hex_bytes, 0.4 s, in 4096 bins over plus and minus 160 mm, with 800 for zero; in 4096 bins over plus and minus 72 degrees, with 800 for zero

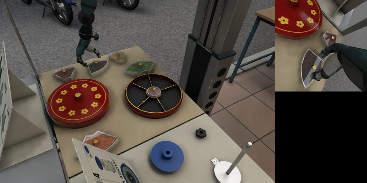R -240 633 877, 39 90 21, -85 44 -30, 68, tips 15 6 124, 24 88 125, 7 89 125. Base. Camera 701, 0 70 71, 100 -1 0

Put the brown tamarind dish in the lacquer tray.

77F7987A27F39EAAA54A3800800800800800800800800800800800800
